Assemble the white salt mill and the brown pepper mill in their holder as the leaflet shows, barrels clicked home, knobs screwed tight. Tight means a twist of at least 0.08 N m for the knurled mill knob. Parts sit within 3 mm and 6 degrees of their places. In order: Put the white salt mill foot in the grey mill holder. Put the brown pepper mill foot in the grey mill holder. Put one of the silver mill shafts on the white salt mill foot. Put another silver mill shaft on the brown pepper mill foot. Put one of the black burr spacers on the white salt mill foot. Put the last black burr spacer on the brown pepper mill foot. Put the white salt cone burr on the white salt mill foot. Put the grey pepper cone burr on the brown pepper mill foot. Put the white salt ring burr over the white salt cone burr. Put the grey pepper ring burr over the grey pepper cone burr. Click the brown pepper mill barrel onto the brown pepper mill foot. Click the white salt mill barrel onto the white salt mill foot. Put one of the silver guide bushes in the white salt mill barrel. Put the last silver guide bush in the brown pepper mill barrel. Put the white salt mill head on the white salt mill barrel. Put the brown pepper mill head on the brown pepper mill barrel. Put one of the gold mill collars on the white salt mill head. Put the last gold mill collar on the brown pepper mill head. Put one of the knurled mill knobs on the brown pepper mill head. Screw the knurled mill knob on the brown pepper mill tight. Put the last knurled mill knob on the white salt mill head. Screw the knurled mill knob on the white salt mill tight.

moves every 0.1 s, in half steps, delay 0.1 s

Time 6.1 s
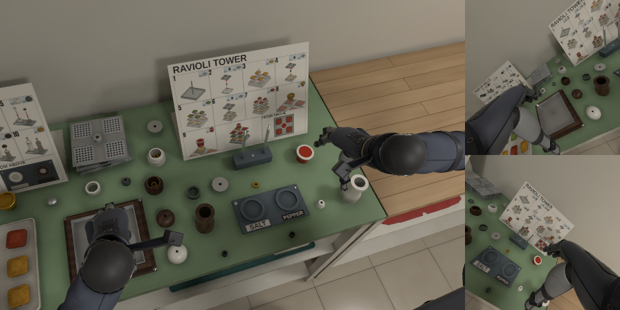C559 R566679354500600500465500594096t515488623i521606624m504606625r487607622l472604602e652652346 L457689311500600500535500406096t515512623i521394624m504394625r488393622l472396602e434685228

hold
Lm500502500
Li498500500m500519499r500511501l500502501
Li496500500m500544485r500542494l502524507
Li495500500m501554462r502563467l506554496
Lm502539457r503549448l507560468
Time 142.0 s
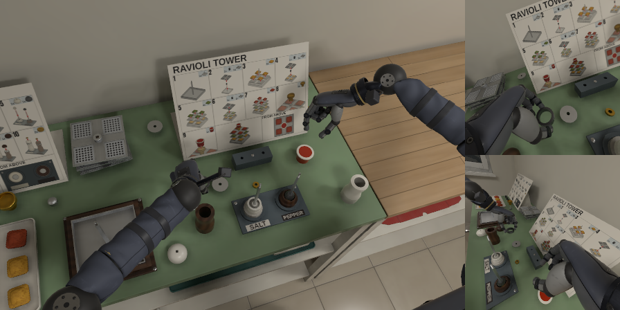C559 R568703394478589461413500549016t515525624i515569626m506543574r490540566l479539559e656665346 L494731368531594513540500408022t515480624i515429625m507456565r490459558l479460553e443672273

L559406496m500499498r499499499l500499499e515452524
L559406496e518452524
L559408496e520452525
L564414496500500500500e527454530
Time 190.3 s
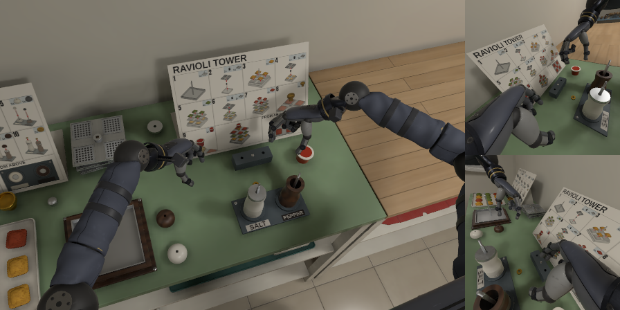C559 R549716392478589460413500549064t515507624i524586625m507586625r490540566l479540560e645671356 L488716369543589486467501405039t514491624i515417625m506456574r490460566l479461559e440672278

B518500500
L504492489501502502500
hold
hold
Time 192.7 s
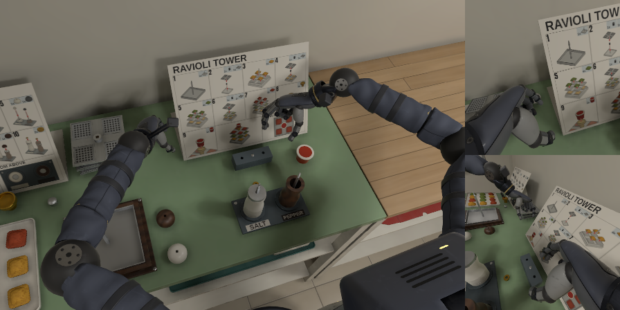C559 R546716402478589460413500549064t515507624i524586625m507586625r490540566l479540560e642672364 L466729400541589519542500409039t514491624i515417625m506456574r490460566l479461559e441668292

L470520533500462500500
L471518531501462502500e524500529
L473518533501464502500
L473518533500464500500
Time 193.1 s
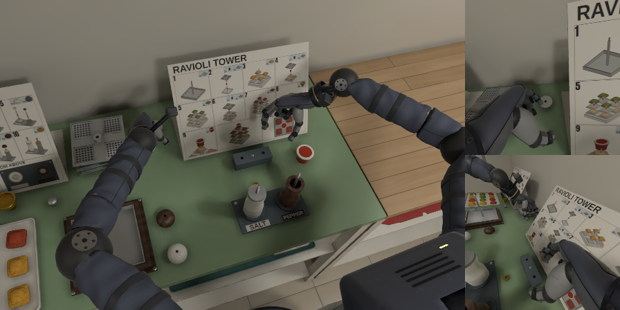C559 R546717402478589460413501549064t515507624i524586625m507586625r490540566l479540560e642671364 L459733408535589530565500424039t514491624i515417625m506456574r490460566l479461559e445669298

L473520533500462500500
R500500500 L474520534500464500500
L477518532501468502500
L481514524501474502500
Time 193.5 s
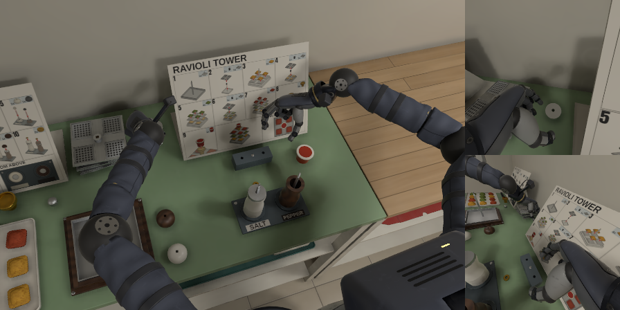C559 R546717402478589460413501549064t515507624i524586625m507586625r490540566l479540560e642671364 L453737415526589538583500444039t514491624i515417625m506456574r490460566l479461559e453672306

L489506512500484500500
hold
L500500500
hold
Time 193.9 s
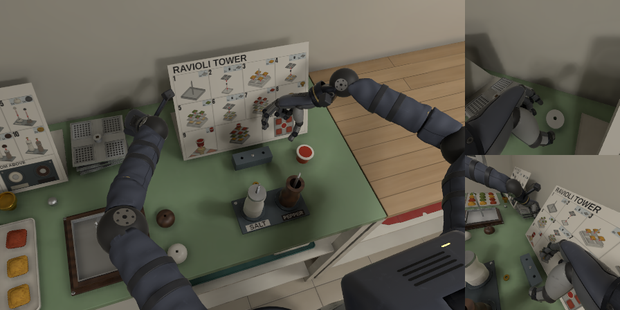C559 R546717402478589460413501549064t515507624i524586625m507586625r490540566l479540560e642671364 L450739419521589541589500455039t514491624i515417625m506456574r490460566l479461559e458675310

L501502502
L503512510
L507522518
L508528522
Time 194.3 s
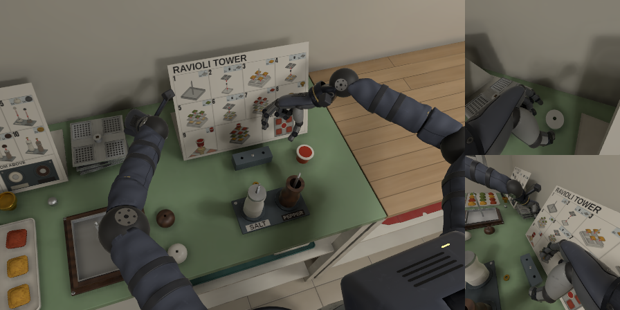C559 R546717402478589460413501549064t515507624i524586625m507586625r490540566l479540560e642671364 L450740420521589541589500455039t514491624i515417625m506456574r490460566l479461559e460676311

L507530521
L507530515
L505526509
L501520504
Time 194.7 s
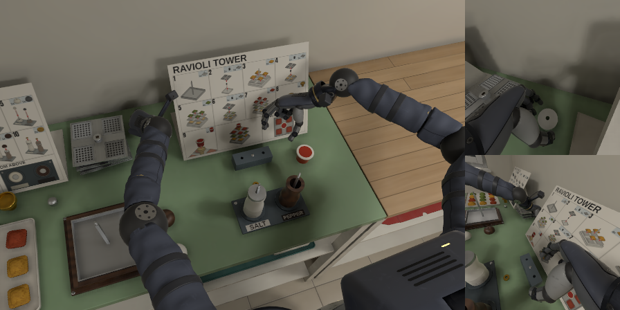C559 R546717402478589460413501549064t515507624i524586625m507586625r490540566l479540560e642671364 L452747424521589540589500455039t514491624i515417625m506456574r490460566l479461559e467682315

L498516501
L501510502
hold
hold
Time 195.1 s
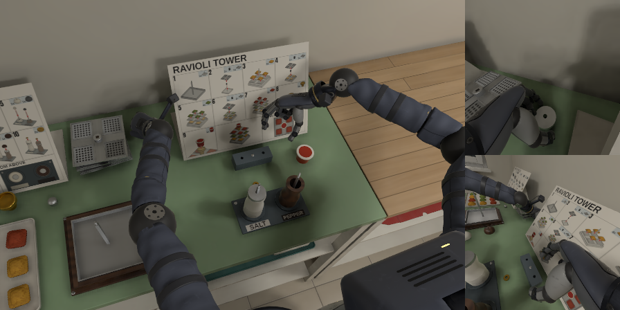C559 R546717402478589460413501549064t515507624i524586625m507586625r490540566l479540560e642671364 L452750425521589541589500455039t514491624i515417625m506456574r490460566l479461559e471685316

hold
Lt501495500i500506500
hold
Lt500495500
Lt500496500i500505500
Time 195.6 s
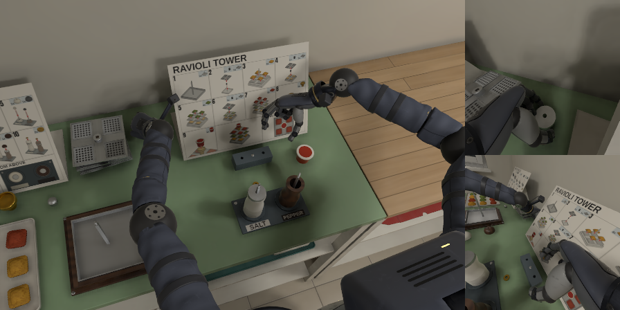C559 R546717402478589460413501549064t515507624i524586625m507586625r490540566l479540560e642671364 L452750425521589541589500455033t515487624i515421625m506456574r490460566l479461559e471685316

Lt500496500i500505500
hold
Lt500498500i500502500
Lt501494499i501506499m500500498r500499498l500500499
Lt501489499i501510499m500500497r500500497l500500497
Li501510499m500500497r500500497
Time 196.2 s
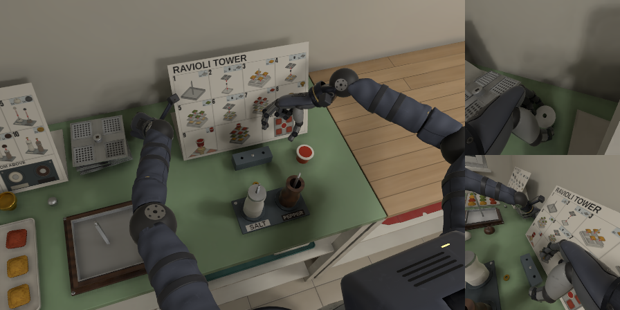C559 R546717402478589460413501549064t515507624i524586625m507586625r490540566l479540560e642671364 L452750425521589541589500455028t515484624i515425625m506456573r490460565l479461559e471685316

L500492500t501488499i501512498m500500497r500500497l501499497
L500478500m500500497r500500497
L502462496501502502500m500500497r500500497l501499498e471466493
L505448488501504502500t500488498m500500497r500500497l500500498
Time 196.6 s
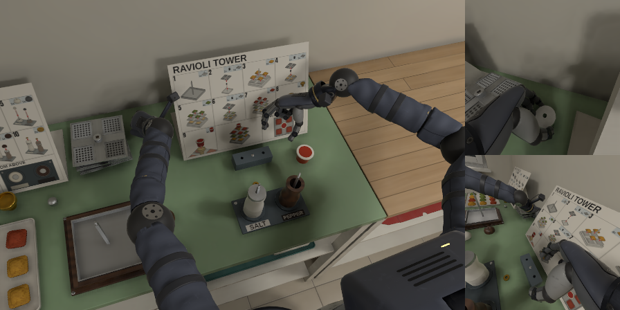C559 R546717402478589460413501549064t515507624i524586625m507586625r490540566l479540560e642671364 L452747425521589541589500455027t515483624i515426625m506456569r490460561l479460555e470683316

L512438474500508500500
L519428464499514498500m500500497r500499497l500500498
L524422454499518498500
Re502500499 L528414449500520500500e440438446
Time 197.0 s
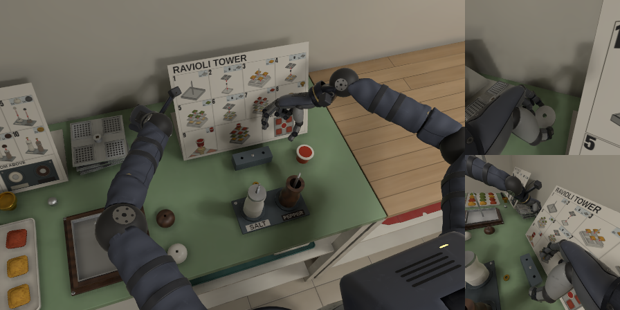C559 R546717402478589460413501549064t515507624i524586625m507586625r490540566l479540560e642672364 L456734418523589539586501448027t515483624i515426625m506456565r490460558l479459553e458673310

L529408447500522500500t501488498m500499498r500499499l500499499e447438445
L531408446499522498500e454444444
L534410444499522498500e460454445
L538414443499524498500r499499499e467456447
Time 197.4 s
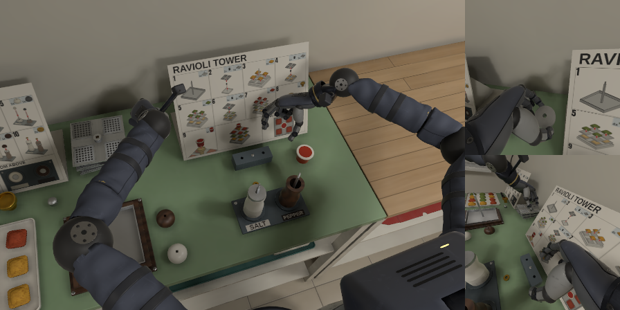C559 R546717402478589460413501549064t515507624i524586625m507586625r490540566l479540560e642671364 L462714407529589536577501436027t515483624i515426625m506455563r490459557l478459552e446660298

L548424442499524498500
L561438439499524498500
L574456436498524501500
L584474439498524501500e488482473
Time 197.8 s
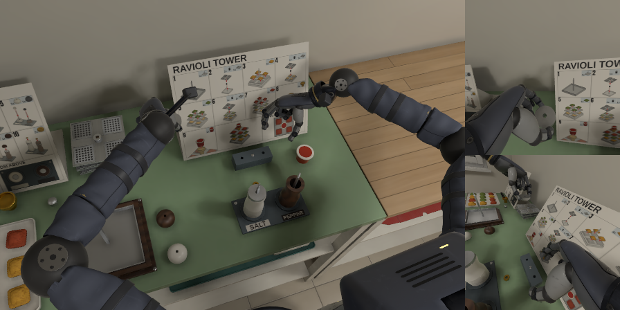C559 R546717402478589460413501549064t515507624i524586625m507586625r490540566l479540560e642672364 L474700394534589530565501424027t515483624i515426625m506455563r490458556l478458551e440652288

L591488441499524498500e494486484
L592498442499524498500e497490490
L592500442499522498500e500494497
L594500444499522498500e503494503
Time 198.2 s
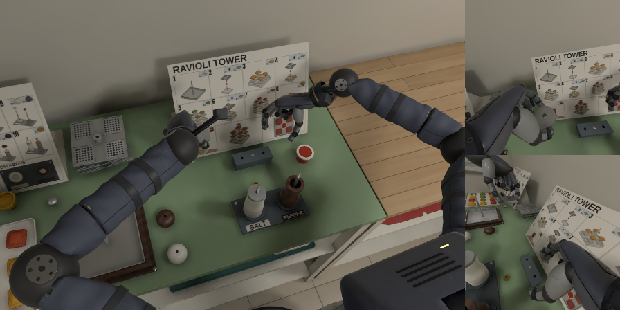C559 R546717402478589460413501549064t515507624i524586625m507586625r490540566l479540560e642671364 L493697380539589524551501414027t515483624i515426625m506455563r490458556l478458551e438649283

L595502445500522500500e506496511
L597504451500524500500e515494521
L602508460499524498500e522494533
L604512469499522498500e531496547
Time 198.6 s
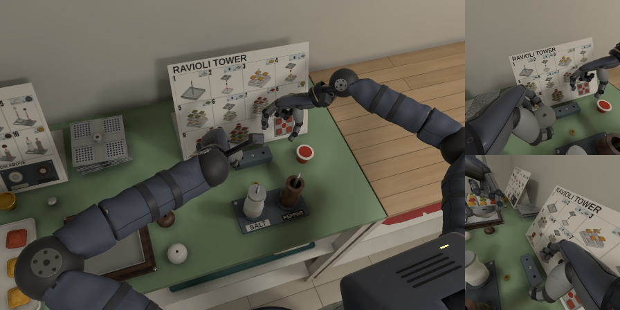C559 R546717401478589460413501549064t515507624i524586625m507586625r490540566l479540560e642672364 L514698369542589517536501407027t515483624i515426625m506455563r490458556l478458551e440648286

L602516479500520500500e537498555
L595516487500518500500e541502557
L585516490499516498500e542504551
L572514493499514498500
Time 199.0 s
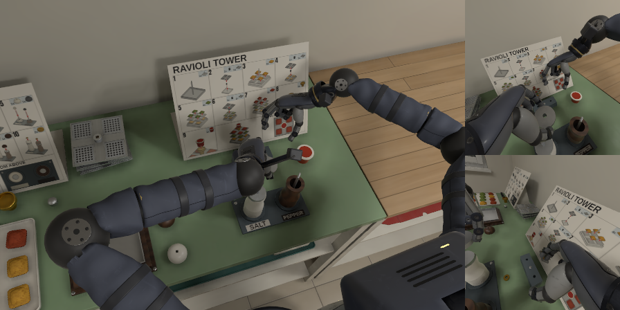C559 R546717402478589460413501549064t515507624i524586625m507586625r490540566l479540560e642671364 L536701364544589510522500403027t515483624i515426625m506455563r490458556l478458551e448647297

L556510496500510500500
L542506497502508499500
L526504497
L512502498500502500500
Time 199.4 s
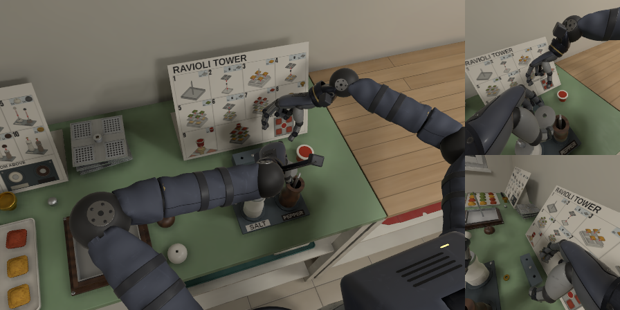C559 R546717402478589460413501549064t515507624i524586625m507586625r490540566l479540560e642671364 L547704363545589507515500401027t515483624i515426625m506455563r490458556l478458551e455648305

hold
hold
L511502501
L525504502
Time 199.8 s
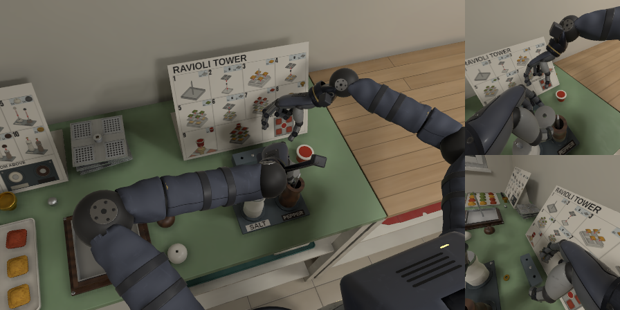C559 R546717402478589460413501549064t515507624i524586625m507586625r490540566l479540560e642671364 L548704363545589507515500401027t515483624i515426625m506455563r490458556l478458551e456649306

L529504504
L527502504t502488498r500499500e524492517
L521502503e519494513
L514502501
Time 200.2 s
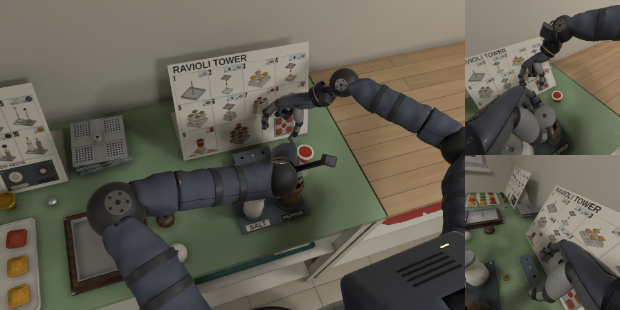C559 R546717402478589460413501549064t515507624i524586625m507586625r490540566l479540560e642671364 L554705364545589507515500401027t515483624i515426625m506455563r490458556l478458551e460649310

L507504499
L503508500
L500514500
L500518500
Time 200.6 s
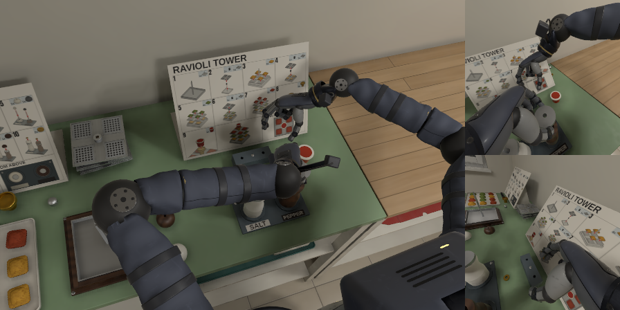C559 R546717402478589460413501549064t515507624i524586625m507586625r490540566l479540560e642671364 L556706365545589507515500401027t516483624i515426625m506455563r490457556l478458551e462649311

L502520499
L502520499
L500520500
L500518500
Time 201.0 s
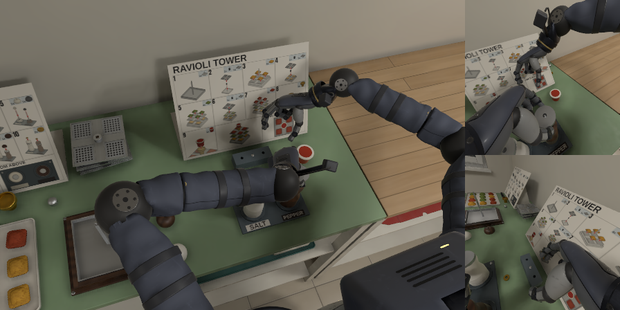C559 R546717402478589460413501549064t515507624i524586625m507586625r490540566l479540560e642671364 L556711365545589507515500401027t516483624i515426625m506455563r490457556l478458551e462652312

hold
hold
hold
L500512497
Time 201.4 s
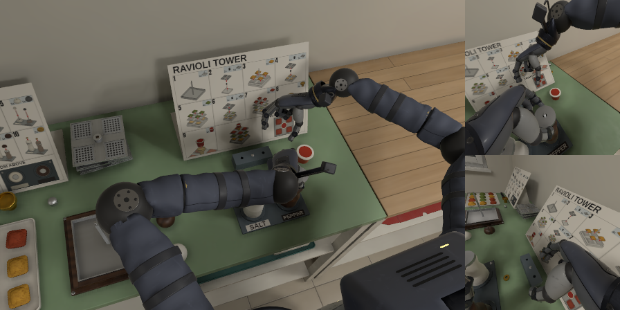C559 R546717402478589460413501549064t515507624i524586625m507586625r490540566l479540560e642671364 L556712365545589507515500401027t516483624i515426625m506455563r490457556l478458551e462654312

L500524497498500501500
L499530498
L498528501e500512503
L500526500
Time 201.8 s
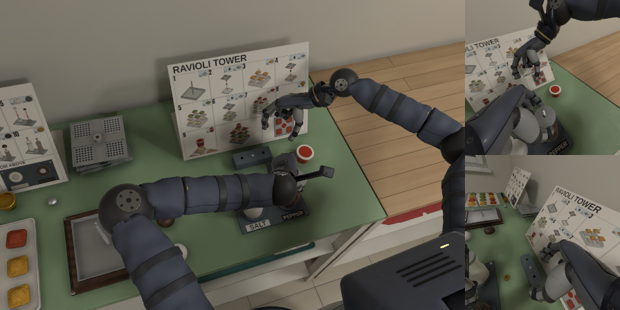C559 R546717402478589460413501549064t515507624i524586625m507586625r490540566l479540560e642671364 L556717364544589506515499401027t516483624i515426625m506455563r490457556l478458551e462657313

L502522499
L500518500501500502500
L498512501
L499508498t500488498l500500499
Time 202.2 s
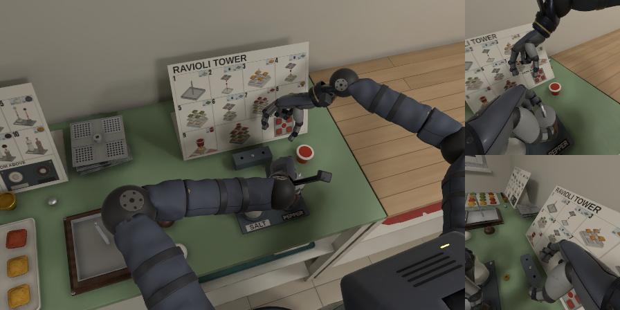C559 R546717402478589460413501549064t515507624i524586625m507586625r490540566l479540560e642671364 L556722364544590507515500401027t516483624i515426625m506455563r490457556l478458551e463660314

hold
hold
hold
Lt500494499i501506499
Lt501500500i500501500
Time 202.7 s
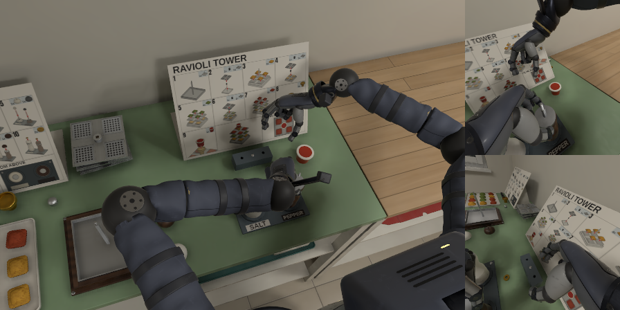C559 R546717402478589460413501549064t515507624i524586625m507586625r490540566l479540560e642671364 L556722364544590507515500401027t516483624i515425625m506455563r490457556l478458551e463660314

Lt500501500i500499500
Lt500503500i500497500
Lt500504500i500496500
Lt499507500i500493500m500501503r500501502l500501501
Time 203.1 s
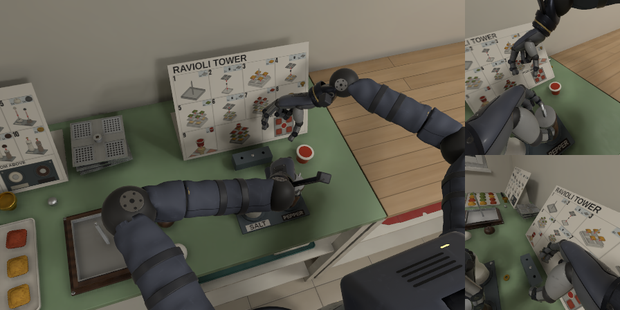C559 R546717402478589460413501549064t515507624i524586625m507586625r490540566l479540560e642671364 L556723364544590507515500401032t516486624i515422625m506455563r490457556l478458551e463661314

Lt499505500m500500506r500500504l500501503
Lt499502500m500500506r500501503l501502506
Lm500500506r500502506
Lm500501505r500502505l501500502
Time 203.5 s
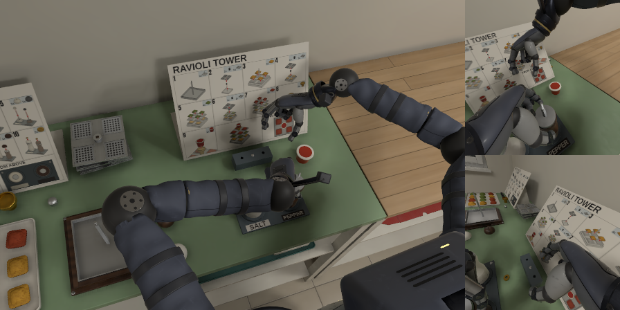C559 R546717402478589460413501549064t515507624i524586625m507586625r490540566l479540560e642671364 L556723364544590507515500401039t515491624i515416625m506456569r490458560l478460555e463661314

L498492501m500501504r500501505l501500502
L494482499r500500502l501501502
L490470498r500500502l500501502
L485462497l500500502e486470486
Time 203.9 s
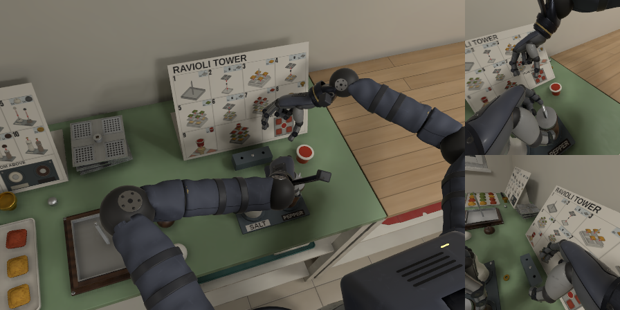C559 R546717402478589460413501549064t515507624i524586625m507586625r490540566l479540560e642671364 L555720364544590507515500401039t515490624i515416625m506457574r490460565l479461558e462659313

L480452498e485460481
L478444495e481460477
L478444495e480462475
L480452498e485468479
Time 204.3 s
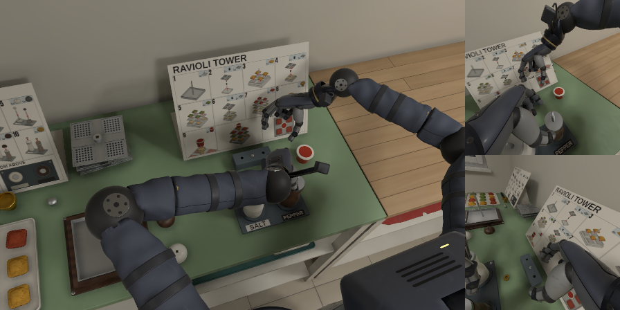C559 R546717402478589460413501549064t515507624i524586625m507586625r490540566l479540560e642672364 L551709364544590507515500401039t515490624i515416625m506457574r490460566l479461560e459652309

L487468497e490478485
hold
L500498500
hold
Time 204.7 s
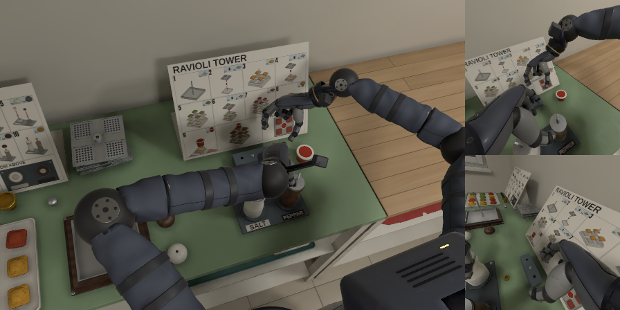C559 R546717402478589460413501549064t515507624i524586625m507586625r490540566l479540560e642671364 L548704363544590507515500401039t515490624i515416625m506457574r490460566l479461560e456647306

hold
L481496490500506500500t500502500i500498500
L459492479500510500500
L436488470500514503500
L421486464500516503500e438490421
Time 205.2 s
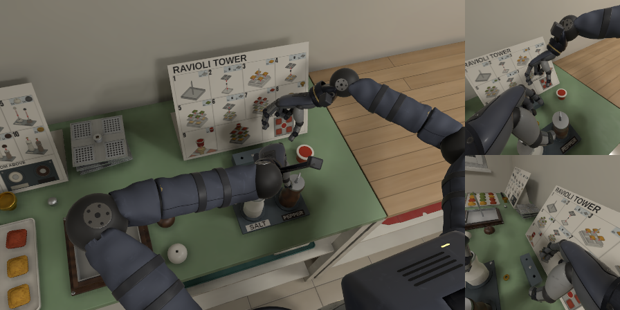C559 R546717402478589460413500549064t515507624i524586625m507586625r490540566l479540560e642671364 L544703361544590505511500401041t515492624i515415625m506457574r490460566l479461560e452647302

L410486457500520503500e434492404
L407488452500522503500e438500396
L404494452500522503500
L402508453498522504500
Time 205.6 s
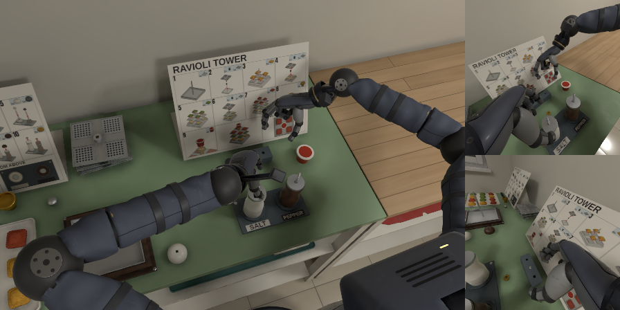C559 R546717402478589460413500549064t515507624i524586625m507586625r490540566l479540560e642671364 L526700352542591499497500400041t515492624i515414625m506457574r490460566l479461560e438646282

L406528455499524506500
L413544457501526504500
L421560461501526504500
L427572464501524504500
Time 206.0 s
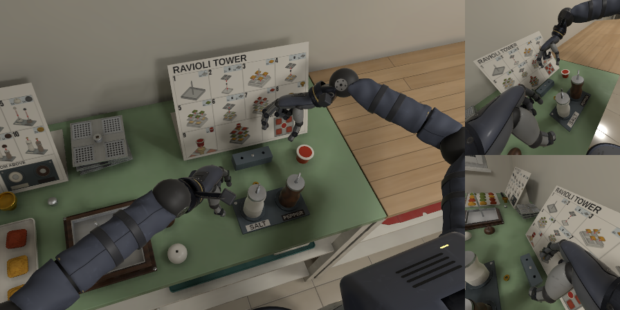C559 R546717402478589460413501549064t515507624i524586625m507586625r490540566l479540560e642671364 L505705342539592493480501402041t515492624i515414625m506457574r490460566l479461560e429655261

L428578466501524504500
L431578466501524504500
L434576467501522504500
L436574470501520504500e498520473
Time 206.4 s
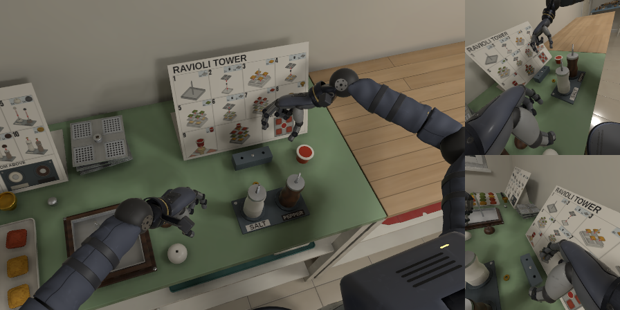C559 R546717402478589460413501549064t515507624i524586625m507586625r490540566l479540560e642671364 L490722334535593487463501407041t515492624i515414625m506457574r490460566l479461560e427664249

L444564473501518504500e498512481
L453554477501516504500
L465542482500514503500
L474530488501510502500
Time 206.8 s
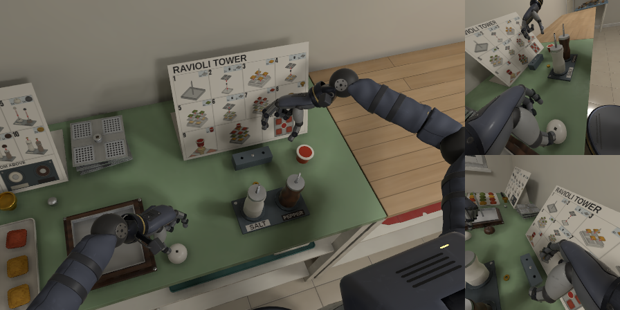C559 R546717402478589460413501549064t515507624i524586625m507586625r490540566l479540560e642672364 L477736328531594483451500413041t515492624i515414625m506457574r490460566l479461560e427668244

L486516493
hold
hold
hold
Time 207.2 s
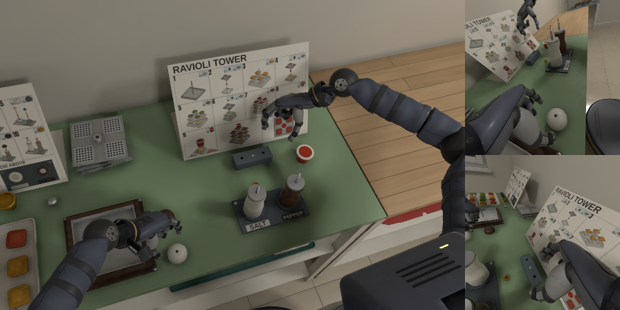C559 R546717402478589460413501549064t515507624i524586625m507586625r490540566l479540560e642671364 L474740326529594482447500415041t515492624i515414625m506457574r490460566l479461560e427669243

hold
L511514494
L520530486
L523538484
L517536489
